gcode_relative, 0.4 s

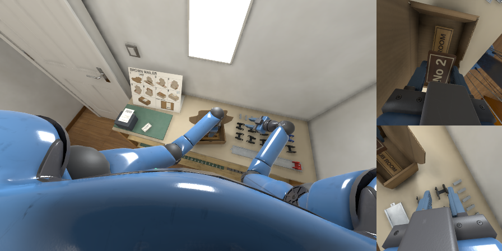R 542 -332 1018, 48 42 -77, 86 -41 31, 40. L 471 -88 956, -1 1 -100, -99 -15 0, 55. Base. Head 9 63. Camera 93 9 1751, 45 7 -89, 15 -99 0

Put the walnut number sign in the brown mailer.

T2 G91 G1 X9.3 Y-39.8 Z-9.1 A0.0 B0.0 C0.0 S51.4
